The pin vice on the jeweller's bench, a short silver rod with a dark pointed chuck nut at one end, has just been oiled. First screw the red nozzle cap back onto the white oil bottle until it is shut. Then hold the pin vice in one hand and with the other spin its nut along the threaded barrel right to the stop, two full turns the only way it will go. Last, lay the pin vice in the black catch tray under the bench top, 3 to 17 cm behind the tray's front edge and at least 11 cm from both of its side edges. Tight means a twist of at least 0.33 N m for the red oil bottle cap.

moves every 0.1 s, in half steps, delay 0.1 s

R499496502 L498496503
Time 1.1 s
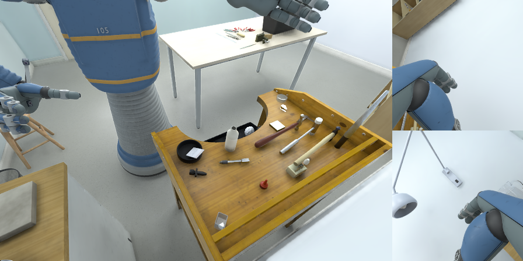C546 R388583363598501479481465408154t526483696i537667699m507668700r478668694e277509406 L567525391526507404408470473153t526517696i537333699m507332700r478331694e451434463

hold
Li501500500m501500500r500517502
R498498503 Li503500500m502500500r500566490
Li504500500m503500500r502593454
Lm503500500r504578417
Lr504536427
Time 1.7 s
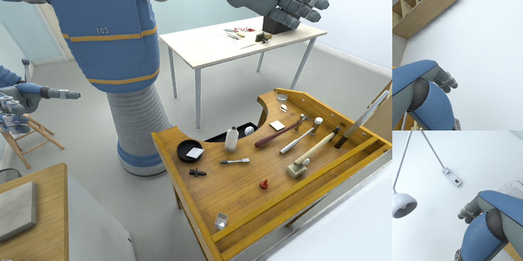C546 R388583363598501479481465408154t526483696i537667699m507668700r478668694e277509407 L567525391526507404408470473153t526517696i540333699m510332700r479417665e450434463

hold
Lr500500489
hold
hold
Ri501500500m501500500r500484502
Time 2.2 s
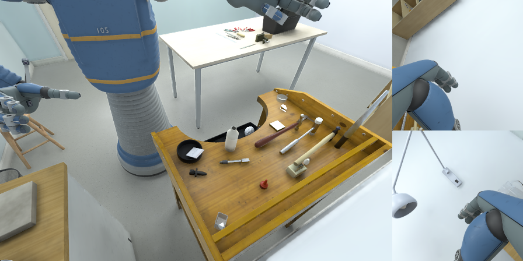C546 R388583363598501479481465408154t526483696i537667699m507668700r478668694e277509407 L567525391526507404408470473153t526518696i541333699m511332700r481436607e450434463

Ri503500500m502500500r500434490
Ri504500500m503500500r502407454
Rm503500500r504421417
Rr504464427
hold
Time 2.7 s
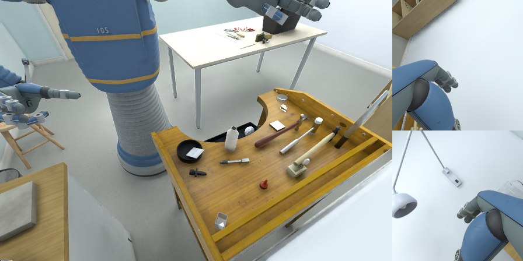C546 R388583363598501479481465408154t526483696i541667699m511668700r481564618e277509407 L567525391526507404408470473153t526518696i541333699m511332700r481436607e450434463

Rr500500489
Rt500501500i501498501m500499500 Lt500499500i501502501m500501500
R510498503t500509502i501487501m500491500 L500504497501502498500t500491502i501513501m500509500
R526502502503500502500t500514502i500485501m500488500 L497518490504504495500t500486502i500515501m500512500
R550506503505498506500t500514502i500489500m500488500 L498538479510510490500t500486502i500511500m500512500
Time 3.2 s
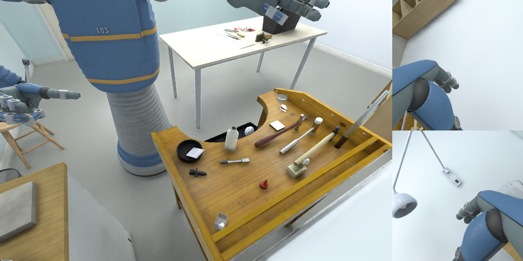C546 R389583363598501479481465408142t526489698i542654700m511660700r481564607e278510406 L566526390525508403408471474141t527511698i542346700m511340700r481436607e451435462

R578512503506498509500t500508500i500490499m500488500 L500560467514514485500i500510499m500512500e526554422
R598514503509496512500i500489500m500488500 L500574457519518482500t500496500i500511500m500512500e533570407
R612518504510498513500t500500498i500489500m500488500 L497586450521520478500i500511500m500512500e531582398
R615518504510498513500t500504498i500487500m500488500 L497590448521522478500t500498498i500513500m500512500e530588400
R617518508511498516500t500510500i500488500m500488500 L494592448522522477500t500492499i500512500m500512500e527594405
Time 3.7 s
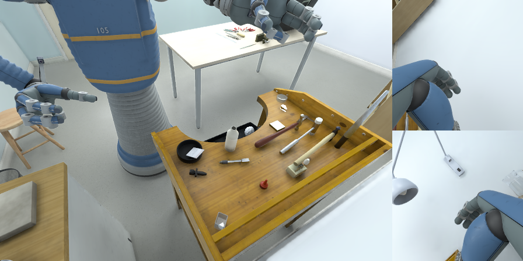C546 R407587363598509481485469406117t527498698i542640700m511643700r481564607e288509403 L566541381515517403403486482116t527501698i542360700m511357700r481436607e457444449

R615518507511496516500t500511500i500488500m500488500 L494592448522522477500t500490500i500512500m500512500e522598411
R615518507511496516500t500511500i500489500m500488500 L493590447522522477500t500489500i500511500m500512500e516598419
R615518504512496514500t500511500i500495500m500489500 L493590447524522478500t500489500i500505500m500511500e511600426
R616518505512498514500t500511500i500495500m500495500 L491590446524522478500t500489500i500505500m500505500
R616516505509498514500t500511500i500498500m500496500 L492590444522520477500t500489500i500502500m500504500
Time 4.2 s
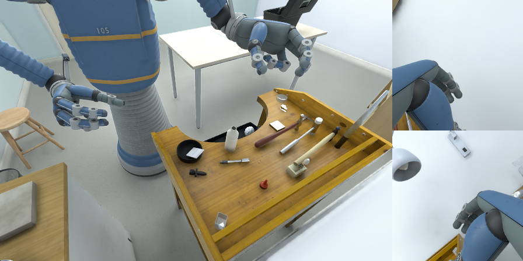C546 R435593364597521486491477403081t527517698i542623700m511624700r481564607e311507399 L564564368501534406400506501081t527484698i542377700m511377700r481436607e463468428

R616518505511498516500t500511500 L492590444522520477500t500489500e502600444
R616520505511498516500t500503500i500497500m500496500r500501499 L492592444522520477500t500497500i500503500m500503500r500500499e501602448
R616520505511496516500t501512498i499492499m500492498r500500496 L491590443522522477500t500488498i499508499m500507498r500499496e498600453
R615520507509496514500t500502500i500499500m500499500r500500499 L491588443522522477500t500499500i500501500m500501500r500500499e498596459
R615520504509498514500i500503500m501503500r500500501 L492584444522520477500t500489499i500503499m500503499r500500498e496594465
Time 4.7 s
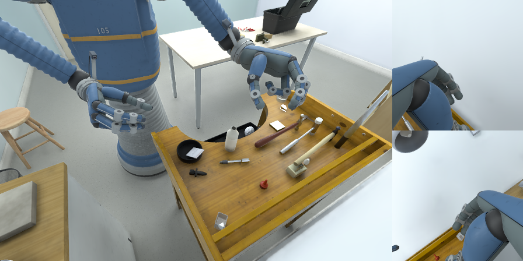C546 R461599365594532491496484401060t527531697i541617699m511617699r481564604e331506400 L563586356493550414404520520061t527470697i541383699m511383698r481435604e464488418

R615522504509498514500 L491582446524520475500t500502501i501495501m500496501r500500502e493590470
R615524504511498516500 L490580447524520475500r500500502e492586474
R612526504511498516500 L490576447524520475500e494582478
R612526504509498514500 L491570448522520477500i500499500e499578482
R612528504509500514500e583540520 L491566448522520477500e496576485
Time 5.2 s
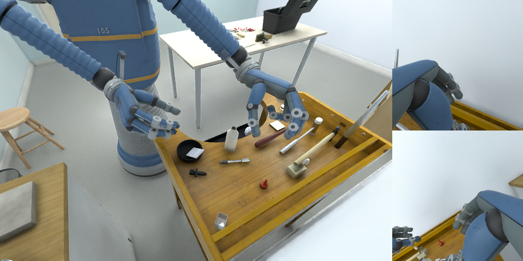C546 R486606365591541497500491400068t527528698i541622700m512622699r481565606e351507405 L562605344489566426414531540067t527472698i542379700m511379699r481435607e463505413

R613530503509500514500e568562513 L490564450524520475500
R608530503509500514500e554580508 L489558454521520476500
R598528503509498512500e547584508 L490550457520518477500
R580522503506498509500e540574510 L492538467514514481500
R558516503505500506500e530568507 L495524476511510486500
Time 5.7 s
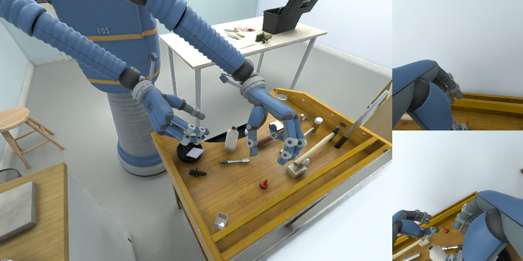C546 R509614366587550502503499400068t527528698i541622700m512622699r481565606e362519407 L560620335489578439427535558067t527472698i542379700m511379699r481435607e462517411

R533508502e521552506 L495512486507506490500
hold
R502498501
hold
hold
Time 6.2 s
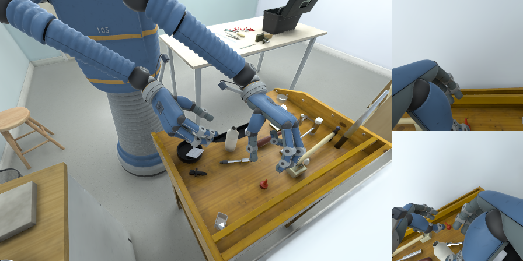C546 R514615366586551502502500400068t527528698i541622700m512622699r481565606e364524407 L560622333491581442430536561067t527472698i542379700m511379699r481435607e462519410

hold
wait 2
R496494502 L498492503
R495492504 L496490505
hold
hold
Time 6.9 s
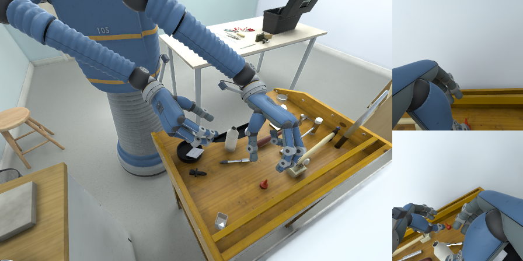C546 R514615366586551502502500400068t527528698i541622700m512622699r481565606e364524407 L560621334491581442430536561067t527472698i542379700m511379699r481435607e461518410

hold
R499498502t500502500 L497496500t500498500i500502500m500501500
R506504502t500506500i500495500m500495500e509524504 L498500496t500490500i500510500m500509500
R514512501e514540505 L497506490497498500500t500487500i500513500m500512500
R529522502e523566510 L496516485494498501500t500488500i500513500m500512500
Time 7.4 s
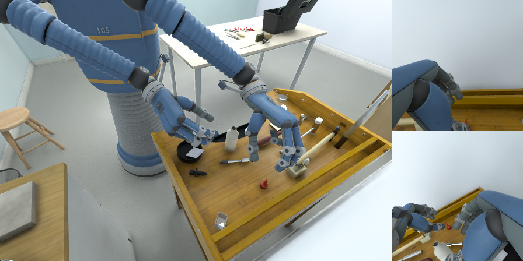C546 R515616366586551502502500400060t527532698i541618700m512618699r481565606e364526408 L560622333491581442430536561050t527463698i542387700m511386699r481435607e462519410

R541530498t500502499i500499500m499500500e526584515 L497524478t500489500i500513500m500512500
R547538498t500506499i500498500m499498500r500500497e532596521 L498530473494498501500t500490500i500507500m500510500
R545538497t500501500i500499500m500499500r500500499e534598525 L497534470493498502500t499497500i500505500m500505500
R538532499t500505500i500497500m500497500r500500497e532588527 L495532474492498501500t499497500m500503500
R532524501t499497500i501500500m500500501r500500502e532574527 L496530479t500498499i500503499r500500499
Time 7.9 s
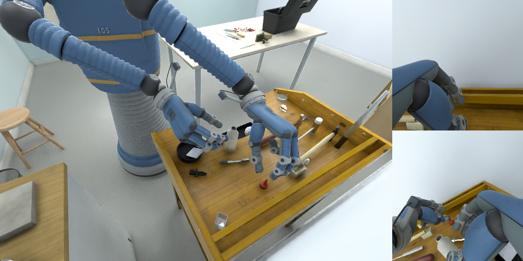C546 R525624366585552503503501400053t527537698i541615700m511616699r481565605e369542411 L560629327491578438428538559027t526452698i542399700m511399700r481435607e464526410

R529518502498502499500e531566528 L495524486t500498500i500501500r501500500
R528516503i500501500m500501500e530566530 L496520492t500499500r501500500
R528516503e536558532 L496518495497498500500r500500501
R528516503t500503500i500496500m500495499e536552535 L497518498
R526514502t500504500m500495500e534556535 L497520500
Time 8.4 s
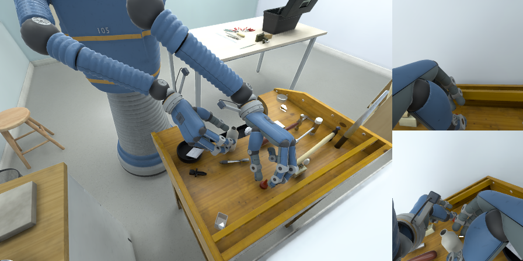C546 R532628366585552503503500400055t526534697i542615700m511615699r481565606e374552415 L560634324491577436428539557024t526451698i542400700m511400700r482435607e465531410

R520512503i500496500m500495500e525562534 L497518500t500495500i500506500m500504500
R512506501t500503500i500495500m500496500e517552528 L497516500t500494500i500507500m500505500
Rt500503500m500495500 L499514502t500494500i500507499m500505500
Ri500495500m500495500 L498508503t500495500i500507499m500505500
Rt500503500i500495500m500496500 Lt500495500i500506500m500505500
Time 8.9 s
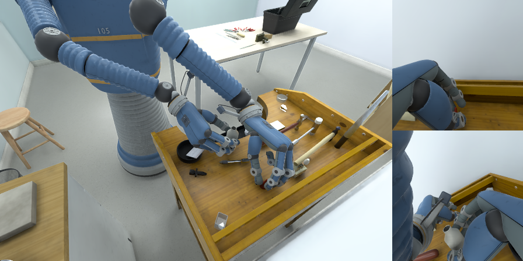C546 R535630365586552502502500400042t527539698i542607700m511607699r481565607e376560418 L560639324491576436428539557010t527443698i542409700m511406700r482435607e465535410

Rt500498500i500495500m501500500 Lt499496500i500505500m500505500
Ri500499500m500501500 Lt499495500i499505500m500505500
Rt500504499i499499499m500498499r500500499 Lt499495500m501500500
Rt501510499i499497499m500495499r500500495 Lt499495500
Rt501514498i499495499m500493498 Lt500496498i500502499m500503498r500500498
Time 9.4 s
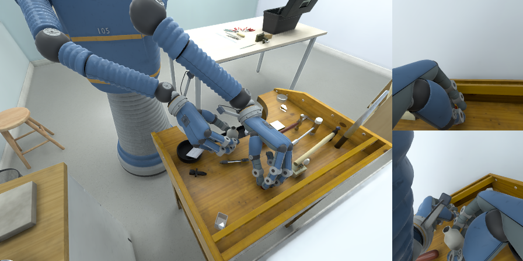C546 R535630365586551502502500400039t527540697i541605699m511605699r481565605e376560419 L560639324491576436428539557000t527437699i541416700m511409700r482435607e465535410

Rt501512498i499494499r500500495 L499494502t500493497i499503498m499507497r500500495
Rt500512498i499493499m499493498r500500495 L498478503500502500500t501490496i499505498m499509496
L498456503500504500500t500492497i499503499m499507497r500500495
Rr500501496 L496426509500512500500t500495498i500501500m500505498r500500495
Rm500494498r500501496 L494404515500522500500t500493498e532450501
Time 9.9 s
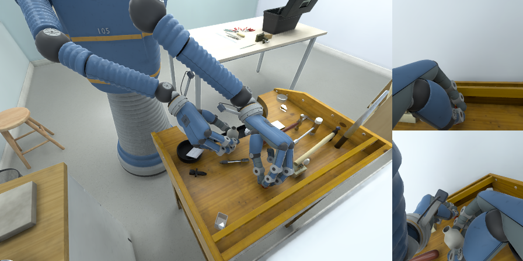C546 R535630365586551502502500400037t526541698i541603700m511604699r481565597e375560419 L559634324490576436429539558000t527437698i541418699m511411699r482435600e466531410

L493382520500534500500t500492497i500501499m500505498r500499496e545444504
Ri500494498r500501496 L492372527500540500500t500490497i500502499m499506498r500499496e555440507
L486374539502546501500t500489496i499503499m499507497r500499496e561446509
Rr500502497 L477386553500548503500r500499496
L467410570500550503500t500489496r500499496
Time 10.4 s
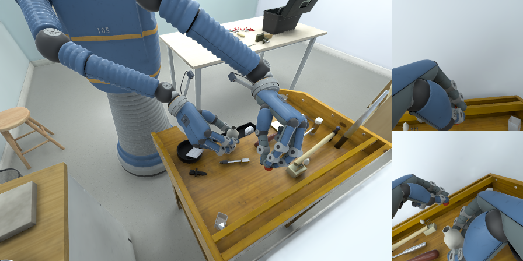C546 R535630366586551502502500400037t526541698i542603699m511604699r481567592e375560419 L556609330474577442448540576000t527437697i541418699m511410700r482434593e472516411

L458434586500550503500r500498497
L449462601500550503500e557506508
L443482612499548504500e554524505
L441496615499546504500
L440500613499544504500e557518508
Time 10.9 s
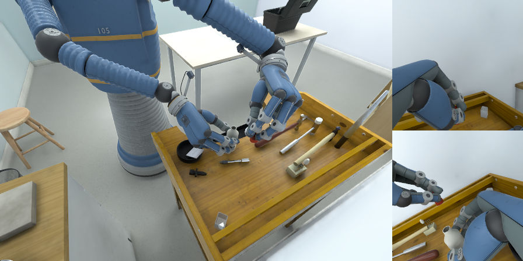C546 R535630366586551502502500400037t526541698i542603699m511604699r481568591e375560419 L546601349458577452473540588000t527437697i541418699m511411700r482432590e478513412

L448504596499540504500e563500513
L459508577501532506500e562492514
L474516548502522504500e558498513
L485520526e547504511
L493516512
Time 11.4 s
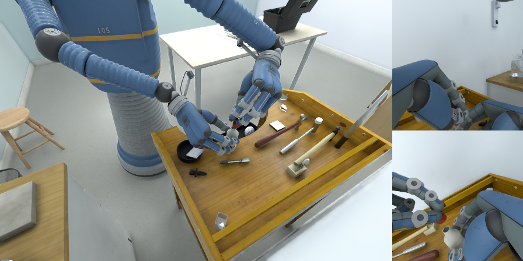C546 R535630366586551502502500400037t526541698i542603699m511604699r481568591e375560419 L537604366448577462493540591000t527437697i541418699m511411700r482432590e487511414

L496506505
L498498503502502501500
hold
hold
hold
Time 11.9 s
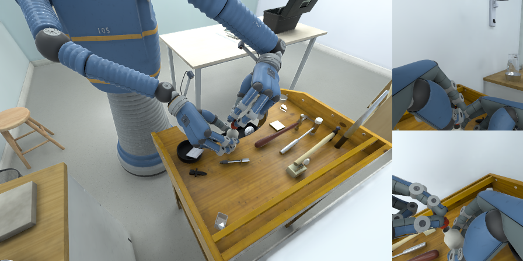C546 R535630365586551502502500400037t526540698i542603699m511604699r481568591e375560419 L537606367446576464494539592000t527437697i541418699m511411700r482432590e490511415

hold
hold
L496498502
hold
hold
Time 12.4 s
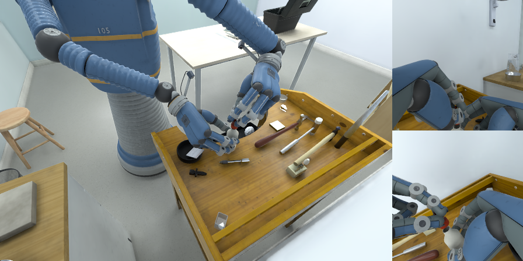C546 R535630365586551502502500400037t526541698i542603699m511604699r481568591e375560419 L536606367446576464494539592000t527437697i541418699m511411700r482432590e490511415

hold
L500504507502500501500e518510503
L500512510e528508506
L500514510502500501500e533498510
L500512507502500501500e533498510
L498508503e528498509
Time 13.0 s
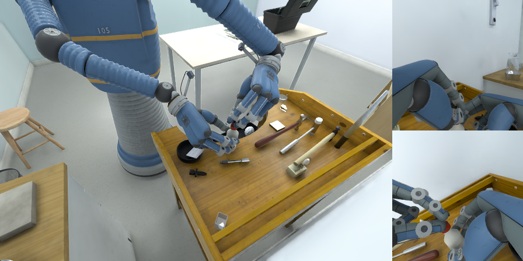C546 R535630365586551502502500400037t526541698i542603699m511604699r481568591e375560419 L537609368446576465494538592000t527437697i541418699m511411700r482432590e493510416

L498508503e528498509
hold
hold
hold
Lt500493498i500501500m500505498r499499499
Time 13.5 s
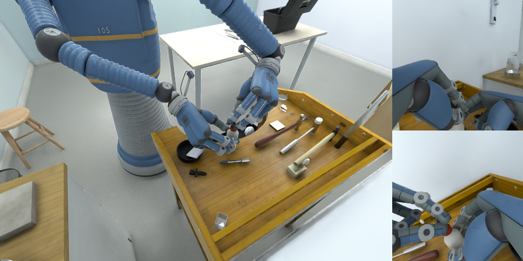C546 R535630366586551502502500400037t526540698i542603699m511604699r481568591e375560419 L537610368445576465494538592000t527437697i541418699m511410700r482432590e495508417

Lt500496499i500499500m500504498
Lr500499500
Rt502522495i499491498m499490497 L497496500502500497500t499498499i500498500m500502499r500501502
Rt503533490i498485496m499485494r500500501 L496496499505498494500t499506500i501490501m500495500r501502507
Rt503535490m499484494r500501500 L493494500508498486500t499515501i502482501m500487500r500501510
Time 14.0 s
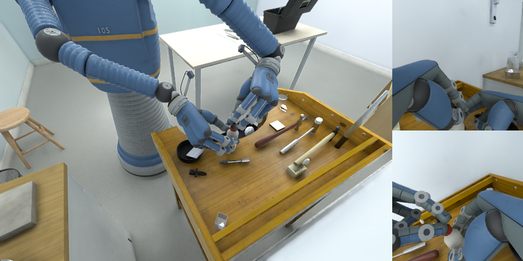C546 R535630365586551502502500400037t526541698i542603699m511604699r481568591e375560419 L537610368446577466494537593000t528437697i541416699m511410700r481432591e495508417

Rt503536490i497483495m499483494 L493494500513496480500t499518501i500483501m500486500r500503513
Rt503535490 L491492498518496473500i500487500m500489500r500503510
Rr500500499 L491492496522494471500m500496500
L491494496523494470500
R496498505 L491494496522494467500
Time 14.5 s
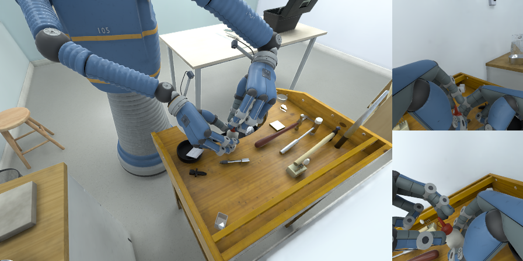C546 R535630365586551502502500400035t526543698i541603700m510604699r481569590e375560419 L536611368462589475496525597034t526455698i542395699m511395700r482436606e479503414

R496500505 L491496496522494467500
R496502502 L491496496524494465500e396510492
R496504502 L489496494524494465500e396518495
R496506502 L489496494522494467500
L489500494521494468500
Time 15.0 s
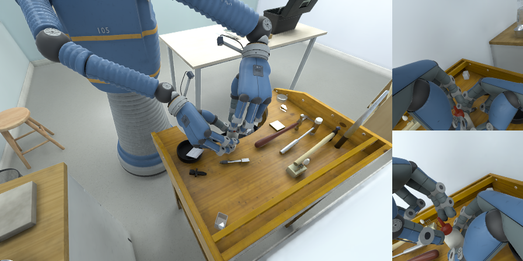C546 R535631365586551502502500400035t527543698i541603700m511604699r481569590e376560419 L536611367486598490495509599034t526455698i542395699m511395700r482436606e456502413

L491504496519496472500
L494514498514498478500e458510503
L496522499e489500502
L497522500504484495500t500497500m500501500e502472507
L499512502501458498500t500491498i500503499m500503499r500499498e497440518
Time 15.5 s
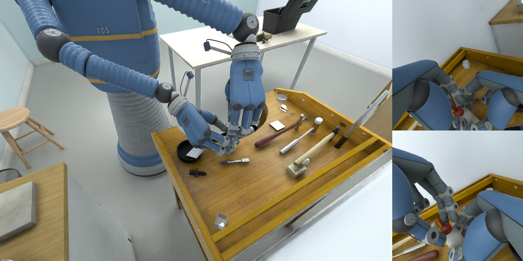C546 R535631365586551502502500400035t527542698i541603700m511604699r481569590e376561419 L536615367500600500492500600034t526455698i542395699m511395700r482436606e445502414

L497500500500432500500t500497500i500501500m500501500r500499500e468432526
L494494501498414499500t501493499i499503500m500503499r500500498
L493492502500408497500t501490497i499505499m500505498r500500495
L494494501500428497500t500503500i500502500m500501500r500500501
L496492499500456497500t499507501m500499501r500500503
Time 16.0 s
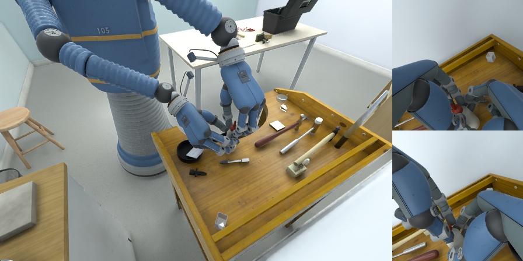C546 R535631365586551502502500400035t527543698i541603700m511604699r481569590e376561419 L536616367499600500439499579019t527445696i541400699m511400698r482435602e434490420

Rt501534490 L500494500500478497500t499509502m500498502
L499496502501488498500t500503501m500499501
L497496500501490498500
L497496500501488498500
L497496500500488500500t500499500
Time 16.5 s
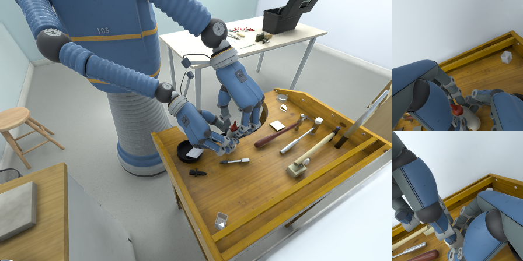C546 R535631365586551502502500400035t527542698i541603700m511604699r481569590e376561419 L536616366500600500429500570028t526453698i542399699m511398700r481435606e431488422

L498498503500488500500
L498496503500488500500
L498496503500488500500e520484500
L498496503500488500500e526476502
L498496503500488500500
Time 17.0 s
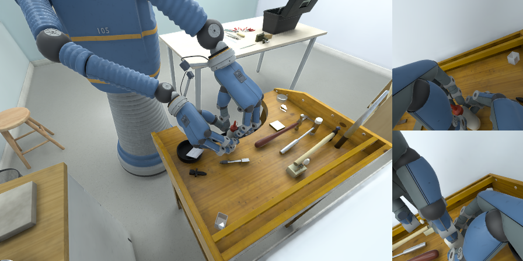C546 R535631365586551502502500400035t527542698i541603700m511604699r481569590e376561419 L536616366500600500423500563028t526452698i542399699m511398700r481435606e432485423

L498496503500488500500e533474502
L498496503500488500500e539470504
L498498503500488500500e546466505
L498498503500488500500
Rt500534489 L501500506500488500500e570456507
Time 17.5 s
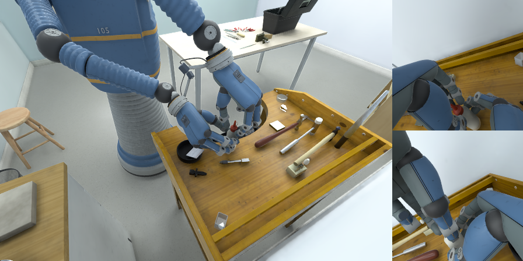C546 R535631365586551502502500400035t527542698i541603700m511604699r481569590e376561419 L536616366500600500417500556028t526452698i542399699m511398700r481435606e435480425

L507510518503486500500e618432516
L505510516503486500500e667412531
L496496502499488502500e698406546
L488482486494482501500e687424548
L488482489496470502500
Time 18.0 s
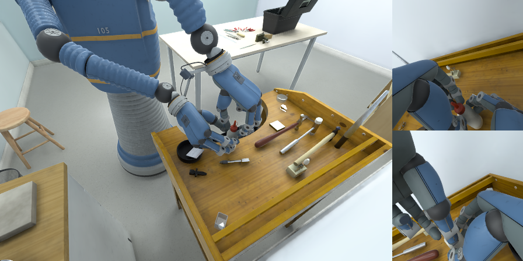C546 R535631365586551502502500400035t527543698i541603700m511604699r481569590e376560419 L537617367501600501412500547028t526452698i542398699m511398700r481435606e455466429

L493494502500460503500
L496500505502454504500
L496500505500452503500
L499500502500436503500e553536483
L500500503499412502500
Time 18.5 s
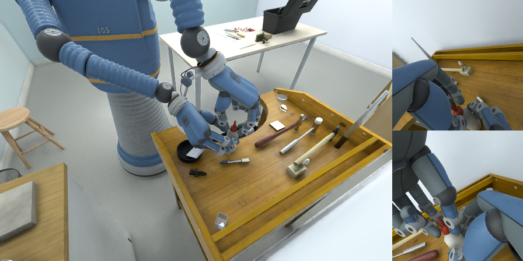C546 R535631365586551502502500400035t527543698i541603700m511604699r481569590e376560419 L537615366501600500401501512028t526452698i542398699m511398700r481435606e476461434

L500500503500390503500e552582454
L496502505500378503500
L495502504500376503500e553616443
L496502505500374503500
L498502503500376503500
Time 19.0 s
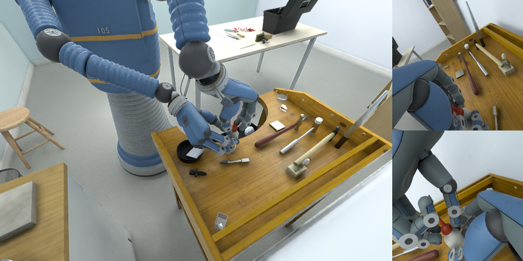C546 R535631365586551502502500400035t527543698i541603700m511604699r481569590e376560419 L537615366501600500428501430028t526452698i542398699m511398700r481435606e484478425

L502502504500376503500t500499500m500501500
L500502503500386503500t500495500i500504500m500506500e574642471
L499502504499400502500
L499500504498428503500t500495500i500504500m500506499
L501500506t500501500i500504501m500506500
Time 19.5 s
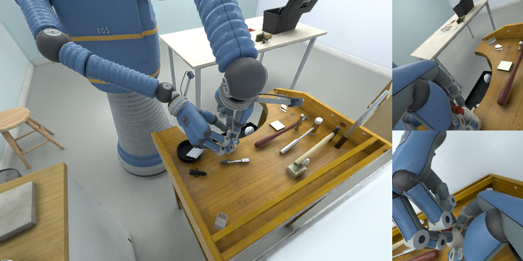C546 R535631365586551502502500400035t527543698i541603700m511604699r481569590e376560419 L537615366500600501502501400020t526449698i542402699m511404700r481435606e497500420

Rt499534490i498483495 L501500506497486500500t501501500i500504500m500505500
Li500505500m500505500
Li500506500m500499500
hold
Lt501491498i499503499m500504498r500500499
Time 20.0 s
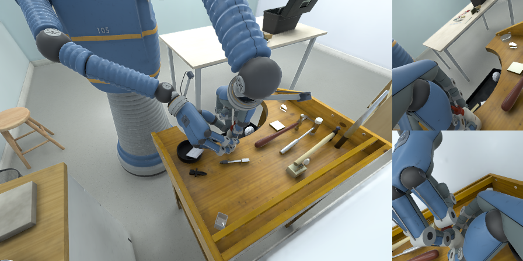C546 R535631365586551502502500400035t526543698i542603700m511604699r481569590e376560419 L537615366500600500508500400017t526451698i542408700m511407700r481435606e499501420

Lt503478494i498508496m499512495r500500496
Lt504466489i497514494m499517493r500500495
Lt504465487i497516493m499518492r500500495
L498496503500506500500t504465487r500500495
L499496502500530500500i497516494r500499495
